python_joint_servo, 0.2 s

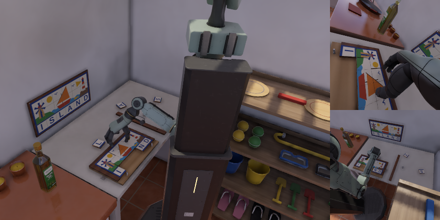R joints -61 -7 114 29 -83 -48, 175 392 79, -1 0 -100, -37 93 0, 67, tips 20 13 149, 31 99 150, 8 99 150, -14 48 79. Torso joints 715. Base. Camera -954 224 1145, 81 -6 -59, -1 -100 8
arm.servo_j([-1.058, -0.116, 1.994, 0.498, -1.454, -0.836])
arm.gripper.move(0.067)
arm.move_thumb(0.020, 0.013, 0.149)
arm.move_index(0.031, 0.099, 0.150)
arm.move_middle(0.008, 0.099, 0.150)
arm.move_ring(-0.014, 0.048, 0.079)
torso.move(0.715)
base.move(0.000, 0.000, 0.000)

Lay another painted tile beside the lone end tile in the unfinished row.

arm.servo_j([-0.953, -0.100, 1.980, 0.440, -1.404, -0.743])
arm.move_thumb(0.020, 0.014, 0.149)
